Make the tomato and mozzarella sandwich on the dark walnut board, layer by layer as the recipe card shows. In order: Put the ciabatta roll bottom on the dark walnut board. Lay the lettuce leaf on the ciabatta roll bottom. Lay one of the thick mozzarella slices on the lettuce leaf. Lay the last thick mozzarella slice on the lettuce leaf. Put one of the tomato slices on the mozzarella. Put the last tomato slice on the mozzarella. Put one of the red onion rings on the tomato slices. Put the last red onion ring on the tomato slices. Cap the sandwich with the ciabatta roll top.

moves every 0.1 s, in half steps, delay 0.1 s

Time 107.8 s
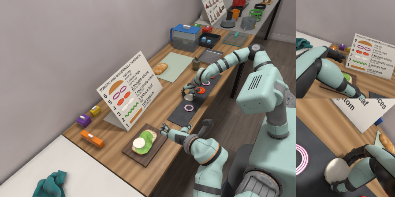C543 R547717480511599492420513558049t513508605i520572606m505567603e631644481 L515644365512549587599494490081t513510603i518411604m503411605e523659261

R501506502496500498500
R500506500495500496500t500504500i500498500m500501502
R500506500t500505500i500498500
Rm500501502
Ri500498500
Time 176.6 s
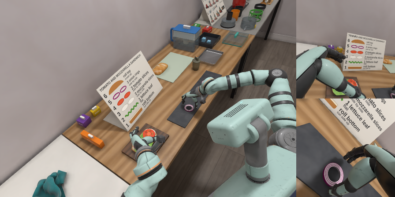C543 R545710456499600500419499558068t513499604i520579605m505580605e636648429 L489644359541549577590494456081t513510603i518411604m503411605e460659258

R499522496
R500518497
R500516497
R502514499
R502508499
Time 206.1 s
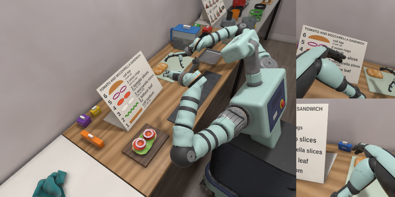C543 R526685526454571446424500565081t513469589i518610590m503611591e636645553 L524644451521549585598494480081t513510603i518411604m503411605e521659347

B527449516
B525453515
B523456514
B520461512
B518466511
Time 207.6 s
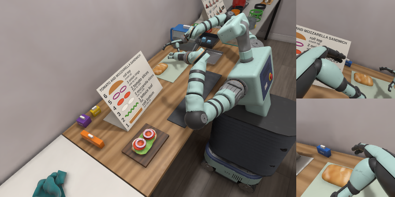C543 R525685564459571442418500557081t513469589i518610590m503611591e632646601 L531644488512549587599494489081t513510603i518411604m503411605e538659384

R450562510504500505500t500511508i500493505m500489508
R447566510505500506500i500495504m500495504
R450562507505500506500t500501502i500499500m500500499
R462548506502502506500t500495497i500497502m500499500
R475532506501502504500t500496497m500498501
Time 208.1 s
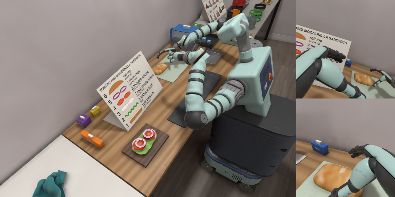C543 R512702566457571444418495556081t513481599i518599598m503600599e620658599 L531644489512549586599494489081t513510603i518411604m503411605e538659384

R490514503t500501500m500498502
hold
R503498500t500503502i500499500m500501500
R503498500501500502500t500502501i500497501m500498501
Rt500499500i501500500m500499500
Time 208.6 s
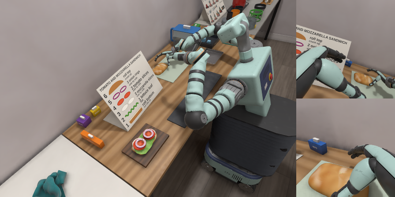C543 R508707567456571445418494557081t513480598i518597600m503598600e617662598 L531644488512549587599494489081t513510603i518411604m503411605e538659384

Rt500501500i500501500
R503498498t500503501i500499500m500499500
R497510492t500501501i500501500m500501500
R490524487i500501500e479518488
R489532486500502500500t500499500
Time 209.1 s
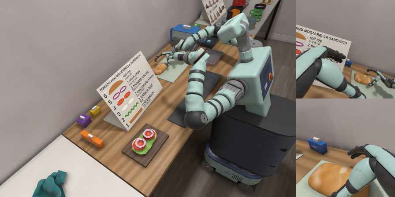C543 R507708566456571445418493557081t513482599i518596600m503597601e616663598 L531644488512549587599494489081t513510603i518411604m503411605e538659384

R492532486
R496526491
R500518497
R503508498
hold
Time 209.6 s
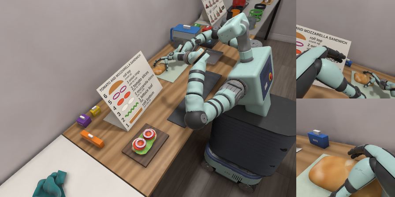C543 R505717564455571445418493557081t513482599i518598600m503598601e613670596 L531644489512549587599494489081t513510603i518411604m503411605e538659384

hold
Rt500503502i500495503m500497502
R503498500t500509504i500489505m500491504
Rt500513505i500485505m500488504
Rt500515504i500487503m500488503
Ri500492501m500490501
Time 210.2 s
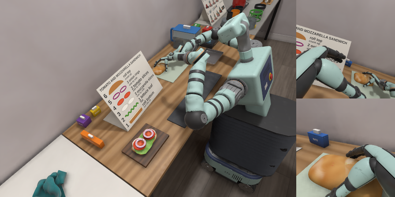C543 R505717564455571445419493558081t513488603i518588604m503590604e613670596 L531644488512549587599494489081t513510603i518411604m503411605e538659384

Ri500494500m500488500
Rt500502500i500494500m500495500
Ri500495500m500495500
Rt500504500m500495500
Rt500505500
Rt499506500
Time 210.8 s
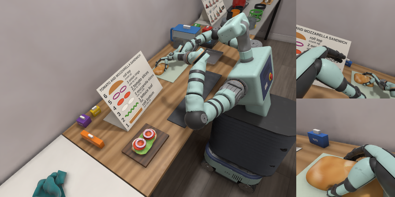C543 R505717564455571445419493558066t513498604i518576605m504578605e613670596 L531644488512549587599494489081t513510603i518411604m503411605e538659384

Rt499506500
Rt500503500i500496500m499498500
hold
Rt500503500i500496500m499497500
hold
Ri500497500
Rm499497500
Rt500503500i500497500m499496500
hold
hold
Rt500501500
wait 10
Rt500503500i500498500
Rm500496500
Rt500504500
R503496498i500497500
R503490498
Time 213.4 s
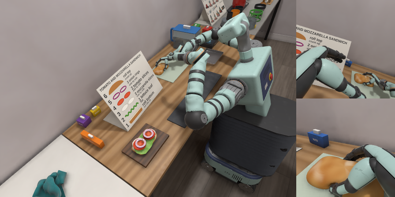C543 R505717564455571445419493558057t513503604i518571605m504575605e613670596 L531644488512549587599494489081t513510603i518411604m503411605e538659384

R504482499i500498500
R503472500m499498500
R503466500
R504468499
R504472499i500498500m500498500
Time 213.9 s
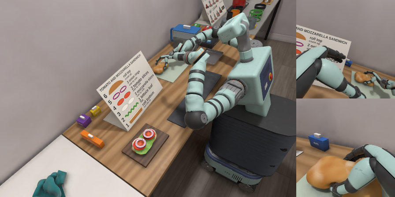C543 R505712564455571445419493558055t513504604i518570605m503573605e613667596 L531644488512549587599494489081t513510603i518411604m503411605e538659384

R503480500
hold
hold
hold
hold
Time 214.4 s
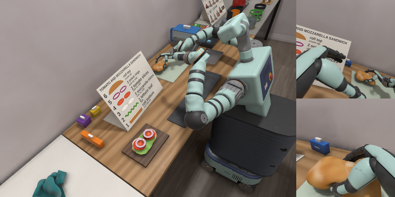C543 R505708564455571445419493558054t513504604i518569605m503572605e613664596 L531644488512549587599494489081t513510603i518411604m503411605e538659384

R511482494e502482499
R519466488e506474501
R527452480
R537446472
R547452462500498500500
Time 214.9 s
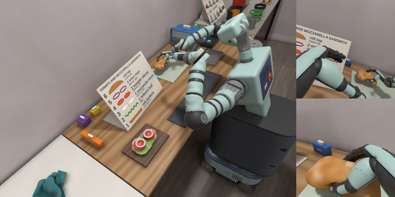C543 R508702562455571445419493558054t513504604i518569605m503572605e616659597 L531644489512549587599494489081t513510603i518411604m503411605e538659384

R555458454
R565470446499498498500
R573482440
R572486439e522492509
R565490444500496500500e515488504
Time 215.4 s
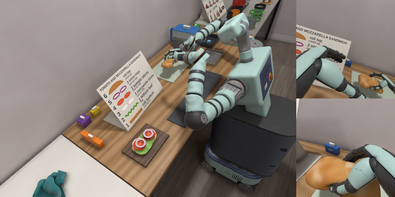C543 R523693549455571445418493557054t513504604i518569605m503572605e624655600 L531644488512549587599494489081t513510603i518411604m503411605e538659384

R550492457
R536494471499498498500
R519496486
hold
hold
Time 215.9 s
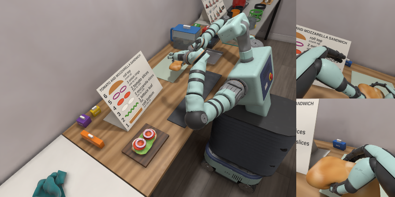C543 R535692539456571444418493556054t513504604i518569605m503572605e627652601 L531644488512549587599494489081t513510603i518411604m503411605e538659384

hold
hold
B499503500
B496510500
B492519500
B489526500
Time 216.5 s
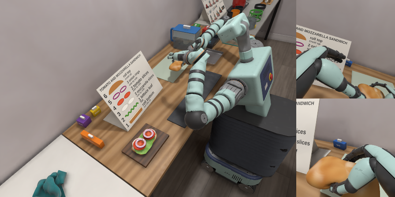C543 R535692538456570444417494556054t513504604i518569605m503572605e626652599 L530644488512549586599494489081t513510603i518411604m503411605e538659382

B486533500
B483540500
B481546500
B479550501
B477555501
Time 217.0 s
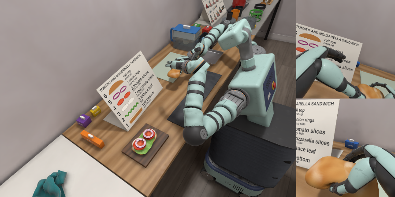C543 R530692517456570444417493556054t513504604i518569605m503572605e622652578 L526644466512549586599494489081t513510603i518411604m503411605e533659362

B475559500
B474562500
B473563500
B473564500
B473564500
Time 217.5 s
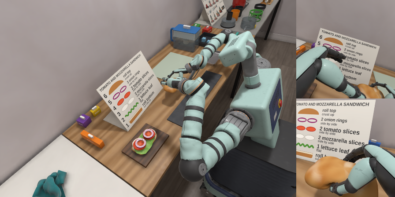C543 R522692482457571444417493556054t513504604i518569605m503572605e614652544 L518644431512549587599494489081t513510603i518411604m503411605e525659327

B473564500
B474561500
B475558501
B477555501
B479551500
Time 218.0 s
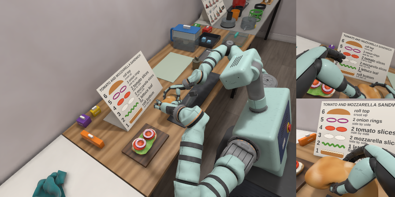C543 R514692445457571444417493556054t513504604i518569605m503572605e606652508 L510644395512549587599494489081t513510603i518411604m503411605e518658291

B481545500
B484539500
B487532500
B489525500
B492518500
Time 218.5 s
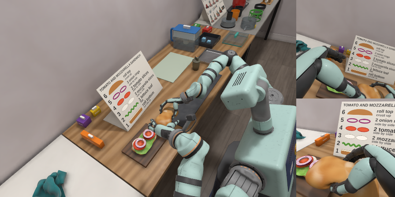C543 R508692420457571444417493556054t513504604i518569605m503572605e600652483 L504644370512548587599494489081t513510603i518411604m503411605e512658266

B496510500
hold
hold
hold
hold
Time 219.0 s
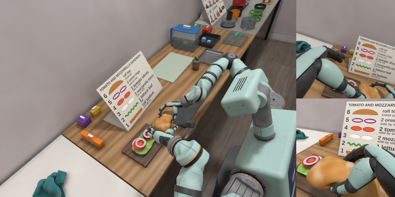C543 R507692415457571444417494556054t513504604i518569605m503572605e599652477 L503644365512549586599494490081t513510603i518411604m503411605e511658261

hold
hold
hold
hold
R491498492
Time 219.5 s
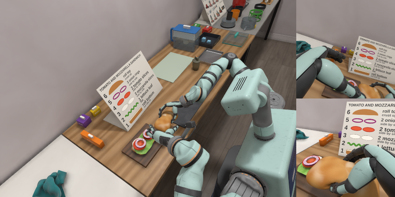C543 R507692415457571444417493556054t513504604i518569605m503572605e599652477 L503644365512549587599494490081t513510603i518411604m503411605e511659261

R476498481
R458498471
R444498465
R433498458
R431498454e430506450
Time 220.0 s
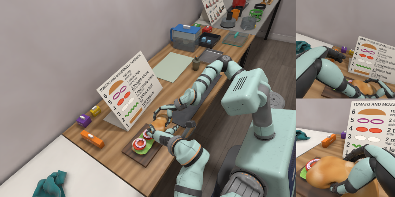C543 R498692409457571444417494556054t513504604i518569605m503572605e589653473 L503644365512549587599494490081t513510603i518411604m503411605e511658261

R432498453e432508446
R438502457e442510449
R454518469500502503500
R472528483
R490532493
